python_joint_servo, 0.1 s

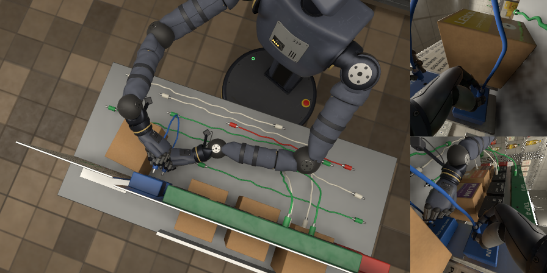R joints 68 24 -46 72 90 -68 -95, 687 -56 252, 65 28 -71, -40 92 0, 4, tips 16 34 124, 16 60 124, 7 45 63, -10 43 56, -22 42 51. L joints 54 17 -79 78 -24 -27 47, 684 -51 74, 79 -5 -62, -34 80 -50, 5, tips 16 -33 124, 16 -61 125, 7 -45 63, -10 -43 56, -22 -42 51. Torso joints 608. Base. Camera 631 140 1345, -11 -13 -99, -68 73 -2
right.servo_j([1.189, 0.414, -0.803, 1.251, 1.568, -1.191, -1.665])
right.gripper.move(0.004)
right.move_thumb(0.016, 0.034, 0.124)
right.move_index(0.016, 0.060, 0.124)
right.move_middle(0.007, 0.045, 0.063)
right.move_ring(-0.010, 0.043, 0.056)
right.move_little(-0.022, 0.042, 0.051)
left.servo_j([0.948, 0.304, -1.382, 1.357, -0.419, -0.476, 0.822])
left.gripper.move(0.005)
left.move_thumb(0.016, -0.033, 0.124)
left.move_index(0.016, -0.061, 0.125)
left.move_middle(0.007, -0.045, 0.063)
left.move_ring(-0.010, -0.043, 0.056)
left.move_little(-0.022, -0.042, 0.051)
torso.move(0.608)
base.move(0.000, 0.000, 0.000)

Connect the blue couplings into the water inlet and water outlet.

right.servo_j([1.186, 0.402, -0.805, 1.231, 1.563, -1.182, -1.680])
right.gripper.move(0.000)
right.move_thumb(0.019, 0.059, 0.113)
right.move_index(0.021, 0.034, 0.112)
right.move_ring(-0.010, 0.044, 0.056)
right.move_little(-0.021, 0.041, 0.052)
left.servo_j([0.943, 0.289, -1.372, 1.324, -0.433, -0.462, 0.829])
left.gripper.move(0.000)
left.move_thumb(0.017, -0.045, 0.121)
left.move_index(0.018, -0.051, 0.121)
left.move_ring(-0.010, -0.044, 0.055)
left.move_little(-0.021, -0.041, 0.051)
